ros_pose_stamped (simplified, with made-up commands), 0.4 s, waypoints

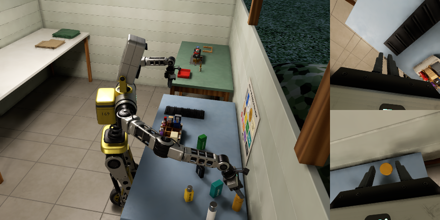R 620 -566 138, 55 -16 -82, -27 -96 0, 57. L 388 460 196, 0 0 -100, 25 -97 1, 13. Base. Camera 86 -1414 1189, 12 83 -54, 99 -12 5
right_pose: {position: {x: 0.6199, y: -0.5659, z: 0.1383}, orientation: {x: 0.944, y: -0.132, z: 0.298, w: 0.042}}
right_gripper: {position: 0.0569}
left_pose: {position: {x: 0.3884, y: 0.4599, z: 0.1959}, orientation: {x: 0.992, y: 0.127, z: 0.001, w: 0.002}}
left_gripper: {position: 0.0127}
base: {forward: 0.0000, left: 0.0000, turn_left: 0.000}

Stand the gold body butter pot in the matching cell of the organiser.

right_pose: {position: {x: 0.6210, y: -0.5634, z: 0.0937}, orientation: {x: 0.944, y: -0.136, z: 0.298, w: 0.043}}
left_pose: {position: {x: 0.3885, y: 0.4599, z: 0.1958}, orientation: {x: 0.992, y: 0.127, z: 0.001, w: 0.002}}
